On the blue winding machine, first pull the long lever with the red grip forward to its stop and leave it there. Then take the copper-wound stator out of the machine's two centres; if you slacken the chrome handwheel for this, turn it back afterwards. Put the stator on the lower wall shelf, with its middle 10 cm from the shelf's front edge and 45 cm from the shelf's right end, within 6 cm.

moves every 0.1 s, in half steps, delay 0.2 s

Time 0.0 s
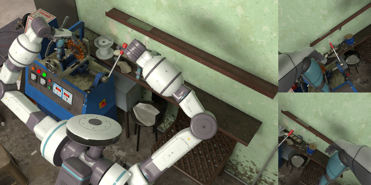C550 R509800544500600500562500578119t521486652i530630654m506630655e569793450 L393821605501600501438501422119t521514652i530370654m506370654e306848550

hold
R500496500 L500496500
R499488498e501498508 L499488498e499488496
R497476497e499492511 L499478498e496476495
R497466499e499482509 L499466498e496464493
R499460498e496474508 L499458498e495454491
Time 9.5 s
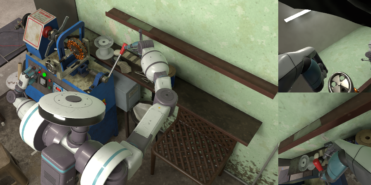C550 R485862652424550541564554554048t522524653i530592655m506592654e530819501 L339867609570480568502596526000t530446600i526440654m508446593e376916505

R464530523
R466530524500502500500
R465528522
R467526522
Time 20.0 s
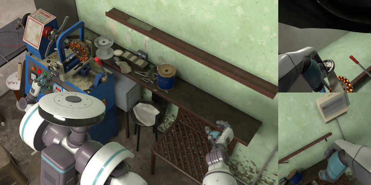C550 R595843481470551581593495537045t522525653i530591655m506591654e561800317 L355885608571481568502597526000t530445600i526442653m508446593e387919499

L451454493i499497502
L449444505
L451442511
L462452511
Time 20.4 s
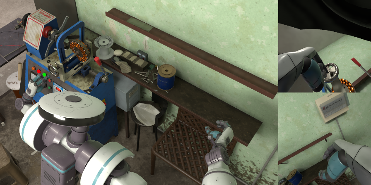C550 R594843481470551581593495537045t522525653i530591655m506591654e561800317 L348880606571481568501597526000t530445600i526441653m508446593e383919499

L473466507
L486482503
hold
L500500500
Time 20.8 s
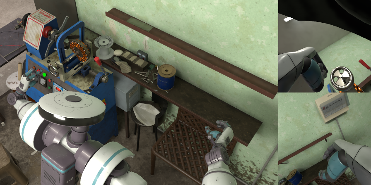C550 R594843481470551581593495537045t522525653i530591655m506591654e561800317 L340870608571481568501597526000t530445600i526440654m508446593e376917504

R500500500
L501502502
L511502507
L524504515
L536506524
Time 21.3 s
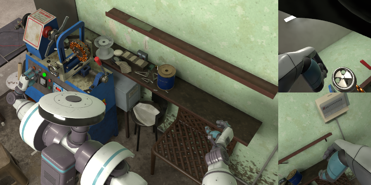C550 R594843481470551581593495537045t522525653i530591655m506591654e561800317 L339869608571481568501597526000t530445600i526440654m508446593e376917504

L539506529
L534506526
L525510519
L515548507
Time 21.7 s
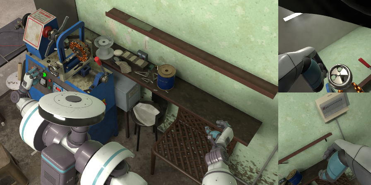C550 R594843481470551581593495537045t522525653i530591655m506591654e561800317 L346870612571481568502597526000t530445600i526440654m508446593e380916506

L519590500
L537588485
L554550467
L564510457i501504499
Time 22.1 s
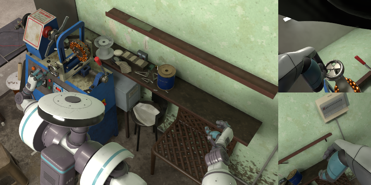C550 R594843480470551581593495537045t522525653i530591655m506591654e561800317 L350880613571480568502596526000t530445600i526439654m508446593e382917505

L564478457i501505498
L551448470i501505498
L535430484
L511424509i501504499
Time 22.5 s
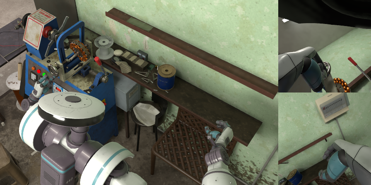C550 R594843481470551581593495537045t522525653i530591655m506591654e561800317 L361882604570480569502597526000t530445600i525436655m508446593e394920494

L484426527i500501500
L459448546i499498501
L446476559i499498501
L444514559i499498501
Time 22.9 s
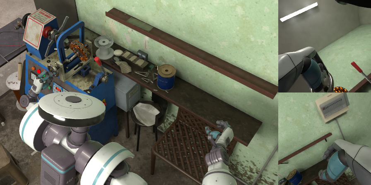C550 R594843480470551581593495537045t522525653i530591655m506591654e561800317 L361868603571481568501597526000t530446600i527447651m508446593e393920497

L452542552i499497501
L474564536i499495502
L496576518
L522578497i500499500
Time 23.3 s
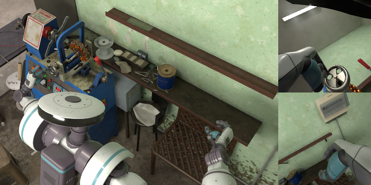C550 R594843481470551581593495537045t522525653i530591655m506591654e561800317 L349870613571480567502596526000t530446600i526442653m508446593e382916506

L545566478i500501500
L564536463
L570508457
L556488466i500501500
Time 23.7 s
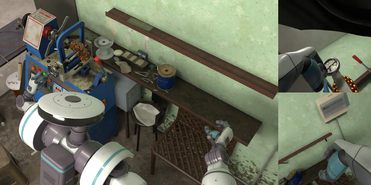C550 R594843481470551581593495537045t522525653i530591655m506591654e561800317 L352885611571480568502596526000t530445600i525438654m508446593e386918501

L533478480
L506480485i501504499
L482486483i501504499
L455476492
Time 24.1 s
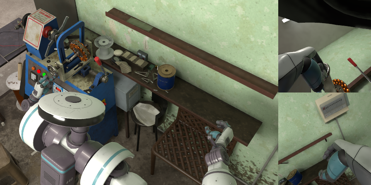C550 R594843480470551581593495537045t522525653i530591655m506591654e561800317 L360883604570481568502597526000t530445600i525437655m508446593e393920495

L437464507i500501500
L429456520
L431456526
L445462523
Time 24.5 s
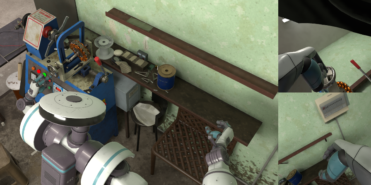C550 R594843481470551581593495537045t522525653i530591655m506591654e561800317 L350877603571481568501597526000t530445600i526440654m508446593e384919499

L462474517
L480486509
hold
hold
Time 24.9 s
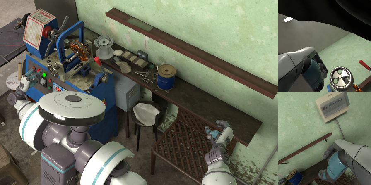C550 R594843481470551581593495537045t522525653i530591655m506591654e561800317 L340870607571481567501597526000t530445600i526440654m508446593e377917504

hold
Lt500500502i500498501
Lt499501517i498482504m499499511
Lt496519544i497458505m498491535
Lt493553551i502445502m498458556
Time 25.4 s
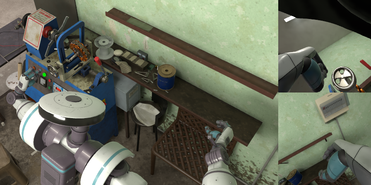C550 R594843481470551581593495537045t522525653i530591655m506591654e561800317 L339869608571481568501597526000t530445601i526439654m508446593e376917504

Lt493565533i504451496m498435547
Li506471495m499442524
Li504485496m500467505
Lt500508498m500483500
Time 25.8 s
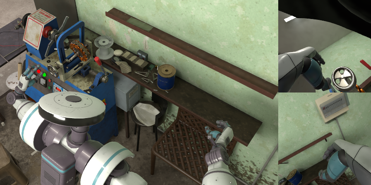C550 R594843481470551581593495537045t522525653i530591655m506591654e561800317 L339869608571481568501597526091t522500654i527379656m506396653e376917504

Lm500490500
Li500499500
hold
hold
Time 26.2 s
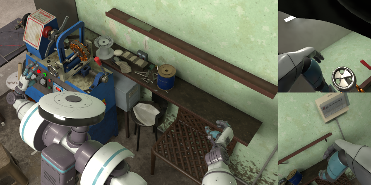C550 R594843481470551581593495537045t522525653i530591655m506591654e561800317 L339869608571481568501597526119t522513652i530370653m505372654e376917504

L503484497t500495501i500504501m500501500
L508464491t500490501i500507501m500505500
L515440488499498503500t500488501i500509501m500508500
L519422487498498505500t499488500i500510500m500510500
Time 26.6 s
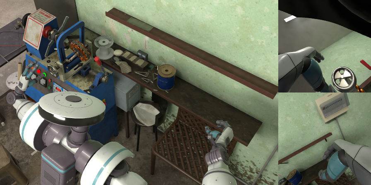C550 R594843481470551581593495537045t522525653i530591655m506591654e561800317 L339868607571481568501597526119t522513652i530371654m505370654e376917504

L523416492492496509500t499489500i500510500m500510500
L525422498489492512500t500489500i500510500m500511500
L526430508484488516500t500489500i500510500m500511500e478502484
L529438517482486521500i500511500m500511500
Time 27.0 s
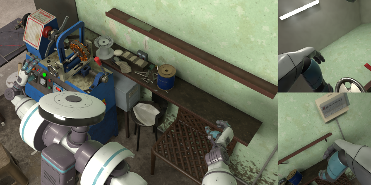C550 R594843481470551581593495537045t522525653i530591655m506591654e561800317 L344852605570488570496598521091t521496653i530386655m505383654e376917502

L530446526477482527500t500494500i500510500m500511500
L533454533474480530500t500496500i500505500m500505500
L534458537471478533500i500503500m500505500
L535462541470478536500t500496500i500503500m500501500
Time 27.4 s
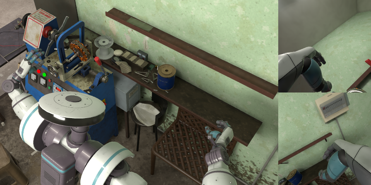C550 R594843481470551581593495537045t522525653i530591655m506591654e561800317 L349841609564507577480598508070t521487653i530397655m506395654e370917500

L538464542470478536500t500500501i500501500
L540468543472478535500m500501500
L547478543472480535500t500501500i500499500e426458536
L555486543471480533500
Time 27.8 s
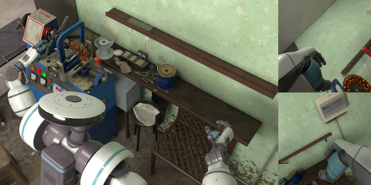C550 R594843481470551581593495537045t522525653i530591655m506591654e561800317 L357833619543543579454586479063t521484653i530401655m506398654e347910501

L564494544473480532500
L569504542475480532500
L574514542476480529500e473452564
L582522542476482529500e487450572
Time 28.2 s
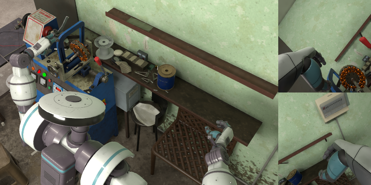C550 R594843481470551581593495537045t522525653i530591655m506591654e561800317 L369832628519566573440567455064t521484653i530400655m506399654e335900512

L589532544476482529500e494448576
L593538544476484529500e502444580
L595542542476484527500e513442582
L591538538477484527500e525442585
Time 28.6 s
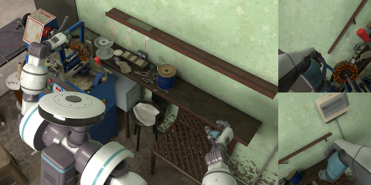C550 R594843481470551581593495537045t522525653i530591655m506591654e561800317 L383837636498578562436546439064t521484653i530400655m506399654e333892524

L579534534481486524500
L563530529485490518500
L543520521489494512500
L525512512494496506500
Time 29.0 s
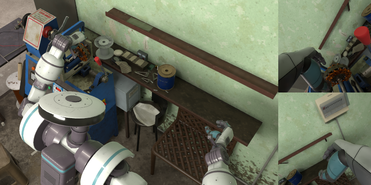C550 R594843481470551581593495537045t522525653i530591655m506591654e561800317 L403846644474585545437521425064t521484653i530400655m506399654e340879544

L512504504497498503500
hold
hold
hold
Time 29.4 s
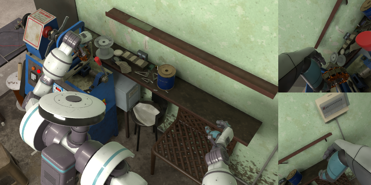C550 R594843481470551581593495537045t522525653i530591655m506591654e561800317 L407849646468586541439514422064t521484653i530400655m506399654e343877547

L498510505
L492520509
L486534515
L484542520
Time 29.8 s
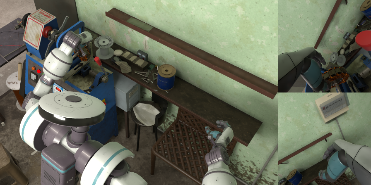C550 R594843481470551581593495537045t522525653i530591655m506591654e561800317 L407851647468586541439514422064t521484653i530400655m506399654e342877546

L482550523
L481550524
L482550523
L484544520
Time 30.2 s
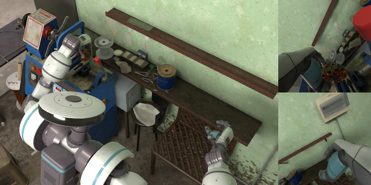C550 R594843481470551581593495537045t522525653i530591655m506591654e561800317 L404859651468586540439514422064t521484653i530400655m506399654e341880543

L488534515
L492520509
L498510505
hold
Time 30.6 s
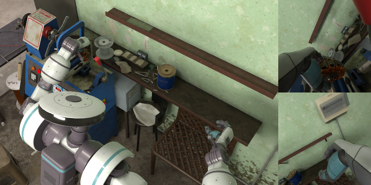C550 R594843481470551581593495537045t522525653i530591655m506591654e561800317 L401867655468586541439514422064t521484653i530400655m506399654e339882540

hold
Lt500498500i500502500m500502500
Lt500495500i500505500m500505500
Li500505500
Lt500495500i500505500m500505500
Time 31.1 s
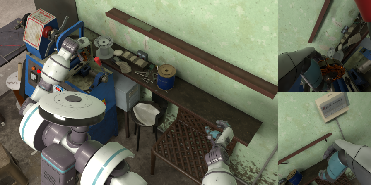C550 R594843481470551581593495537045t522525653i530591655m506591654e561800317 L400868655468586541439514422062t521483653i530401655m506400654e339883539

Lt500496500i500505500m500505500
Lt500496500i500505500m500505500
Lt500497500i500505500m500505500
Lt500496500i500505500m500505500
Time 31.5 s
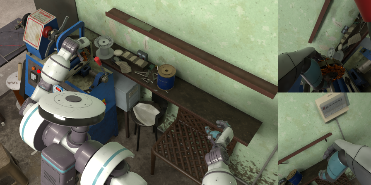C550 R594843481470551581593495537045t522525653i530591655m506591654e561800317 L400868655468586541439514422050t522478653i530408655m506407654e339883539

Lt500496500i500505500m500505500
Lt500496500i500506500m500505500
Lt500496500i500506500m500505500
Lt500496500i500501500m500505500
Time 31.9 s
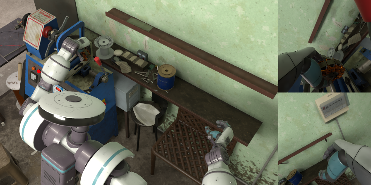C550 R594843481470551581593495537045t522525653i530591655m506591654e561800317 L400868655468586541439514422038t522473653i530415655m506414654e339883539

Lt499496500m500505500
L499500498t499499500m500505500
Lt500501500m500505500
Lt500495499i500505499m500501499
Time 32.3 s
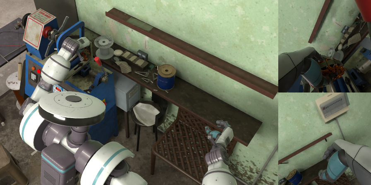C550 R594843481470551581593495537045t522525653i530591655m506591654e561800317 L400868655468586541439514422032t522470653i530415655m506419655e339883539

Lt501484496i500511497m500504498
Lt502474493i500517495m500507497
Lt502473492i500518495m501509497
hold
